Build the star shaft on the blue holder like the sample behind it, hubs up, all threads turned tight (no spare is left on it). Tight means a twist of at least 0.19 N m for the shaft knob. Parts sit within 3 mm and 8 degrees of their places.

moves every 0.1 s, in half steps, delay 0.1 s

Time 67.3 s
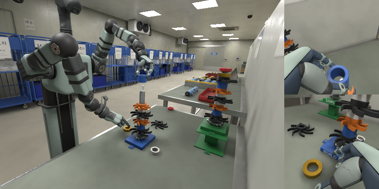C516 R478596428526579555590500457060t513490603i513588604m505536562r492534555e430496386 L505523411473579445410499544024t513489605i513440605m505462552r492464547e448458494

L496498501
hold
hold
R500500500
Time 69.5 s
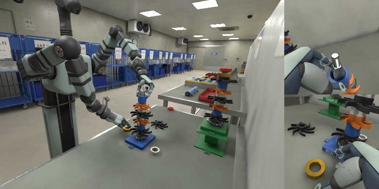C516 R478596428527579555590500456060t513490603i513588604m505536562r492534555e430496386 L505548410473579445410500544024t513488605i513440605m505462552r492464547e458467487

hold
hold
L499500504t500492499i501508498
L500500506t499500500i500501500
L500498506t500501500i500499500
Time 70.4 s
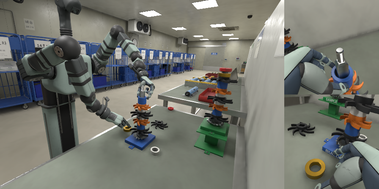C516 R478597428527579555590500456060t513490603i513588604m505536562r492534555e430496386 L508548416473579445410500544027t514490605i513438605m505462552r492464547e459466492

L539526586500494500500t499507500i499489500m500500505r500502505
L538552582500488500500t499509500i500487500m500500506r500502506
L530570572500482500500t499510500i500488500m500500505r500501505
L527578567500480500500t500511500i500489500m500500504r500500504
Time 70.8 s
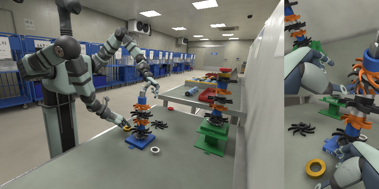C516 R478596428527579555590500456060t513490603i513588604m505536562r492534555e430496386 L517556433477579443407500538040t513498605i513426606m505463558r492466552e466470500

L527580567500478500500t500511499i500489499m500501503
L529580568499478498500i500490498m500500502
L528580566499478498500t500504499r500500501
L528578566500478500500m500500501
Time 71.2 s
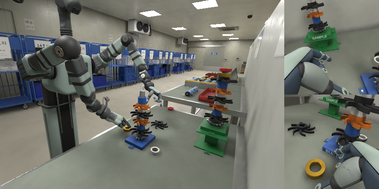C516 R478596428527579555590500456060t513490603i513588604m505536562r492534555e430496386 L523574448486579440403500522058t513509604i513413604m505463562r492466555e476480505

L526576565500480500500
L523566558500482500500
L518556547500486500500
L510530524502492499500
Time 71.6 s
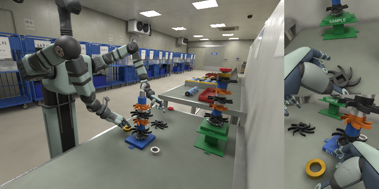C516 R478596428527579555590500456060t513490603i513588604m505536562r492534555e430496386 L530589461495578438400500508060t513510603i513411604m505464562r492466556e482492509

hold
L497496499
hold
hold
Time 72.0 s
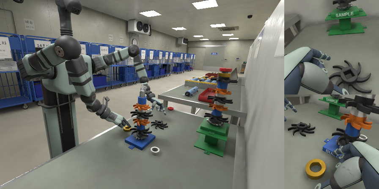C516 R478596428527579555590500456060t513490603i513588604m505536562r492534555e430496386 L531592463496579439400500506060t513510603i513411604m505464562r492466556e483493510

hold
L497498499
L497496497
hold
hold
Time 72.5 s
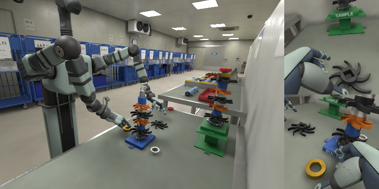C516 R478596428527579555590500456060t513490603i513588604m505536562r492534555e430496386 L531592463496579439400500506060t513510603i513411604m505464562r492466556e483493509

hold
L503512484t500497501i500503501
L511526469t500494501i500506501
L511534465t500490501i500510501
L509534470t500489501i500510501
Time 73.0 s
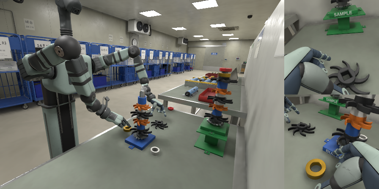C516 R478596428527579555590500456060t513490603i513588604m505536562r492534555e430496386 L532596459496579439400500506054t513506604i513416605m505464562r492466556e484498505

L503528478t500489500i500510500
L499524485t500489500i500511500
L497520492t500490500i500511500
L497514499t500490500i500511500
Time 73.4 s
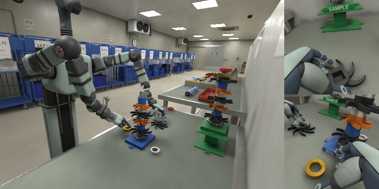C516 R478596428527579555590500456060t513490603i513588604m505536562r492534555e430496386 L533602455496579439400500506034t513493605i513429605m505464562r492466556e486503503

L498506501t500491500i500505500
Lt500492500
Lt500498499i501505499m500500499r500500499
Lt500493498i501512498m500500497r500500497
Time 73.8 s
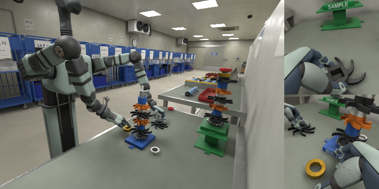C516 R478596428527579555590500456060t513490603i513588604m505536562r492534555e430496386 L533604454496579439400500506025t513487605i513434605m505464562r492466556e486504503

Lt500489498i501517497
Lt500487498m500500497
Lt501483497i502516497m500500497r500500498
L497494499r500500498
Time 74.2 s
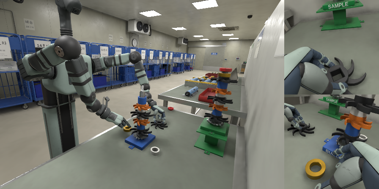C516 R478596428527579555590500456060t513490603i513588604m505536562r492534555e430496386 L533604455496579439400500506025t513488604i513437605m505463558r492466552e486504503

L497468497m500500497r500500498
L496436495r500500498
L489410487499504498500e476430497
L483400480499506498500m500500498r500500498
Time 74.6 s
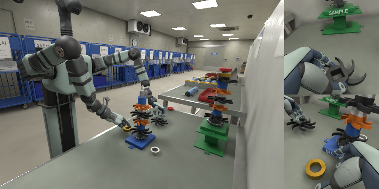C516 R478596428527579555590500456060t513490603i513588604m505536562r492534555e430496386 L533592453496579439400500507025t513487604i513437605m505463556r492466550e483494503

L480400473500510500500
L481400468500514500500
L479400467500516500500m500499498r500499499
L479400467500516500500
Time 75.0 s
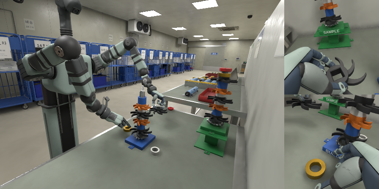C516 R478597428527579555590500456060t513490603i513588604m505536562r492534555e430496386 L529571447490579439401500516025t513487604i513437605m505463554r492466548e474478503

L478400465500516500500
L477402468500516500500
L477402468500516500500r500499499
L479400467500516500500
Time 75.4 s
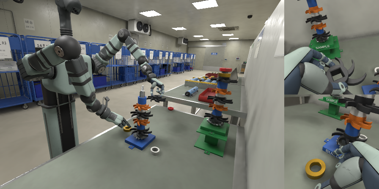C516 R478596428527579555590500456060t513490603i513588604m505536562r492534555e430496386 L524550440483579441404500528025t513487604i513437605m505462553r492465548e464466505

L479402467500516500500
L475406462498516501500
L468418449498516501500
L458432438500516500500
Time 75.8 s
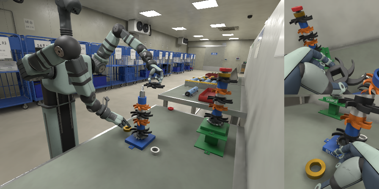C516 R478596428527579555590500456060t513490603i513588604m505536562r492534555e430496386 L518530431476579443408500539025t513487604i513437605m505462553r492464547e456460505

L450458426500516500500
L445480417500516500500
L450498426500514500500
L460502442500510500500
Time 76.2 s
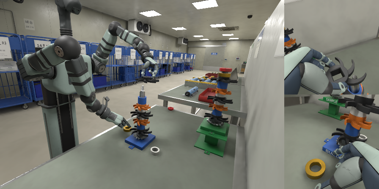C516 R478596428527579555590500456060t513490603i513588604m505536562r492534555e430496386 L507525415470579447413500549025t513487604i513437605m505462553r492464547e452459497

L477502468
L491500492
hold
hold
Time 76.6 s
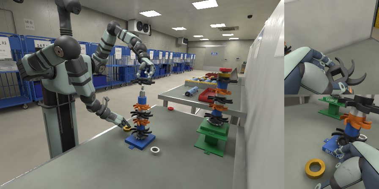C516 R478596428527579555590500456060t513490603i513588604m505536562r492534555e430496386 L505525410469579447414500551025t513487604i513437605m505462553r492464547e452460495

hold
hold
R515514512t500507501i500496501 L498506501
R531528523t500511501i500493501 L498516501
R530536526t500513501i500491501 L501528502e509512484
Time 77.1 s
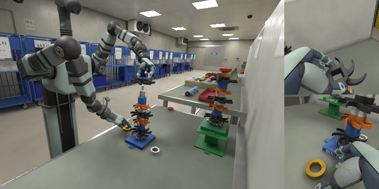C516 R480599430527579555590500457055t513493604i513585605m505536562r492534555e433499388 L504526410469579447414500551025t513487604i513437605m505462553r492464547e452460494

R518534522t500512500i500492499 L501538502
R506526513t500511500i500495499 L497542499
R499518504t500511500i500497498 L496544499
Rt500506500i500496499 L496540501t502484498i501516497
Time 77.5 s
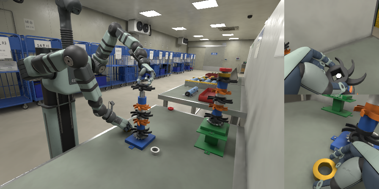C516 R484605434527579556590500456034t513508605i513574606m505536562r492534555e435506391 L505535410468579447414500551025t513487604i513437605m505462553r492464547e455463491

Rt500499500i500493500 L496536501
Ri500490500 L498526501
Rt500503500i500497500 L499518503
Rt500511499i500494500m500500498r500500498 L497508503
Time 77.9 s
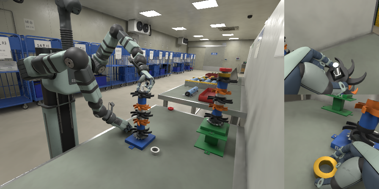C516 R484606433527579555590500456031t513508605i513568606m505536562r492534555e435506391 L505542410469579447414500551025t514488605i513437605m505462553r492464547e457465490

Rt501519498i501489499m500500497
Ri501487498r500500497
R500500500t501517497i502483497m500500497
Rm500500497r500500498
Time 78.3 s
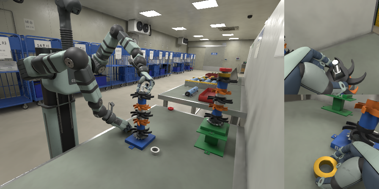C516 R484606433527579555590500456027t513512605i513569605m505536559r492534552e435506391 L505543410469579447414500551025t514487605i513437605m505462553r492464547e457465490

Rr500500498
Rm500500497r500500498
hold
Rm500500497r500500498
hold
R499498503
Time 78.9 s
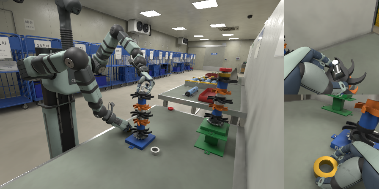C516 R484606433527579555590500456027t513513604i513568605m505536554r492534549e435506391 L505543410469579447414500551025t514487605i513437605m505462553r492464547e457465490

Rm500501499r500501498 Lt499484497
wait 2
R496480506 L499500503t500492499i501509499
R491460511m500501500r500501500 L501500504t501500500i500501500
R489442516 L500498506i500499500
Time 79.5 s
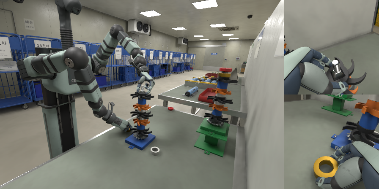C516 R484603434527579555590500456028t512513604i513568605m505537553r492535547e435502391 L505543410469579447414500551026t514488605i513437605m505462553r492464547e458465490

R485432518 L504496511t500501500
R487428517 L516492530i500499500
R487426517 L528488554t499501500i500499500
R490426514t503516498i501484498 L539492573t499504500i500495500m500501503r500501502
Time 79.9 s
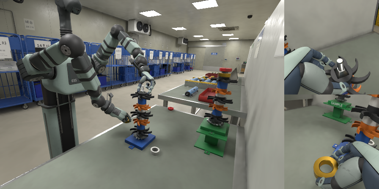C516 R481589437527579555590500456028t512513604i513568605m505538553r492536547e430489393 L508542415469579447414500551028t515489605i513435606m505462553r492464547e459465494

R491426511 L545502586t499507500i500492500m500500505r500501504
R494424508 L544520589505502496500t499510500i500489500m500500505r500501504
R497426503 L540534584510504492500t499511500i500489500m500500505r500501505
R498426501 L540542582513504489500t499511500i500489500m500500505r500501504
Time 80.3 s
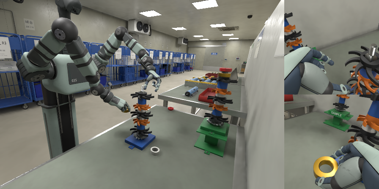C516 R480573440527579555590500456028t513512605i513568605m505538553r492536547e421475395 L518545434470581449414500552040t514497605i513425606m505463557r492465551e464467504

R497426499 L537544580513504489500t500511499i500489499m500501504r500501504
R497424499499498498500 L537542580514504491500t500508498i500492498
R498424501 L538544582514506491500m500500501
R498424501 L538544582513506489500i500497499
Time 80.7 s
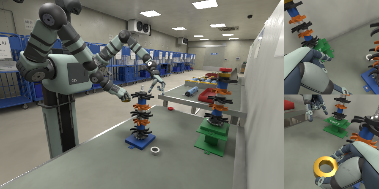C516 R480557440527579555590500456028t513512605i513569605m505538553r492536547e409464396 L527554452474587459416501554058t513509604i513414605m505464562r492467555e469472509

R497426499 L538544582513504489500
R501424497 L537542580513504489500
R504426492 L537542580513504489500
R509428484 L538544582514504491500
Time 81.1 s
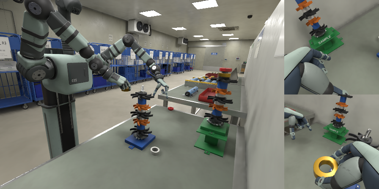C516 R480541439527579555590500456028t513512605i513569605m505538553r492536547e398457395 L536565470480593469418502558061t513511603i513411604m505463562r492467555e475478514

R517436475 L537544578514504491500
R527446461 L539544580513504489500
R533460453 L539544580513504489500
R537476448 L537544580513504489500
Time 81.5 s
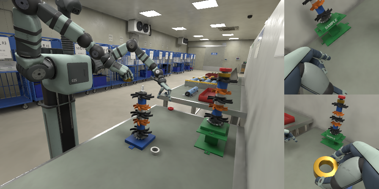C516 R485529433527579555590500456028t513512605i513569605m505538553r492536547e392457391 L545575488486597479420501560061t513511603i513411604m505463562r492467555e480488520

R542486442 L538544582513504489500
R543496439 L538542582513504489500
R542500442 L538542582513504489500
R541502444 L537544580513504489500
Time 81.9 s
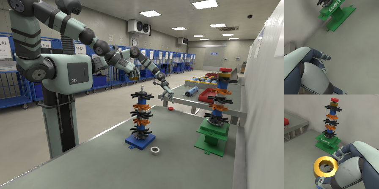C516 R494526421527579555590500457028t513512605i513569605m505538553r492536547e396461385 L554585506492599489423501563061t513511603i513411604m505463562r492467555e484500526

R539502445 L537542578513502489500
R533502453 L532538570512502492500
R523500463500502500500t501517497 L525528555508502493500
R510498480 L513514532504502494500
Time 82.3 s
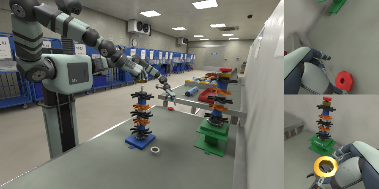C516 R503527410527579555590500457028t513512605i513569605m505538553r492536547e401465382 L562594523498600498424500565061t513511603i513411604m505463562r492467555e485515533

R500498494 L501502510
hold
hold
hold
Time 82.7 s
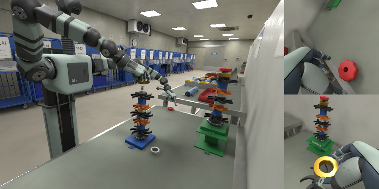C516 R504527408527579555590500456028t513513605i513569605m505538553r492536547e401465382 L563595526500600499425500566061t513511603i513411604m505463562r492467555e485517534

hold
hold
L493496498
hold
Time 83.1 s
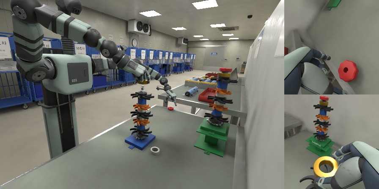C516 R504527409527579555590500456028t513513605i513569605m505538553r492536547e401465382 L563595526500600499425500566061t513511603i513411604m505463562r492467555e485517534

hold
hold
hold
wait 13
R495506497
